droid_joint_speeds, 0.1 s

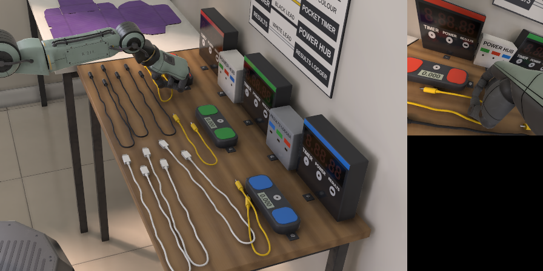R joints -20 9 85 4 -54 21, 616 251 799, -2 30 -95, 100 8 0, 0, tips 23 46 129, 26 62 131, 8 53 78, -14 50 70. Torso joints 701. Base. Camera 594 -1293 1702, 7 82 -57, 100 -5 4

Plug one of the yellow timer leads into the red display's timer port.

[0.27, -0.07, 0.10, 0.19, -0.03, -0.28, 1.00, 0.000, 0.000, 0.000, 0.000, 0.000, 0.000, 0.000, 0.000, 0.000, 0.000, 0.000, 0.000, 0.000, 0.000, 0.000, 0.00]
